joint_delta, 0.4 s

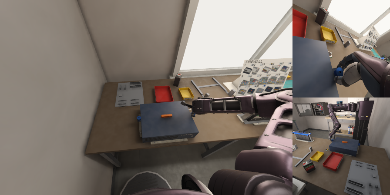R joints 101 70 -141 113 35 -66 123, 417 -394 100, 0 0 -100, 57 -82 0, 20, tips 12 22 104, 20 55 106, 5 55 105, -8 34 55, -18 33 50. Torso joints 755. Base. Head -12 48. Camera 128 -20 655, 65 -14 -74, -21 -98 0

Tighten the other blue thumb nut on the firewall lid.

R461445552461614399637483t502518494i499491497m499491496r500500497l501500497 B500500500
